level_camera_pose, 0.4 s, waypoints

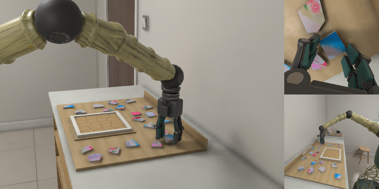R 108 499 1105, 0 100 0, 84 0 -55, 59. Camera 1342, 0 29 96, 100 -2 0
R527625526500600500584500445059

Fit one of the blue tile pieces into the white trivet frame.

R536625525500600500584500445055
